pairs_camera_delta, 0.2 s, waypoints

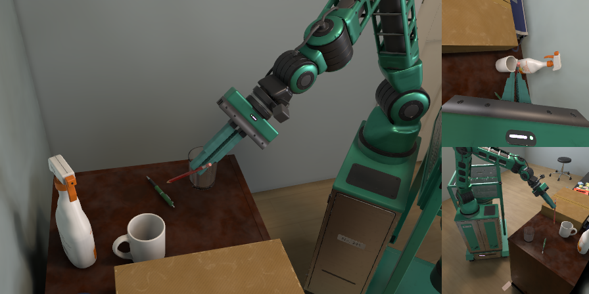R -46 39 879, -71 69 12, -69 -65 -31, 6. Camera 801, 6 -78 -62

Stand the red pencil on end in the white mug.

position x=-31 y=-5 z=-20 rotation rx=-15.8 ry=+8.7 rz=-2.9 grip=-6
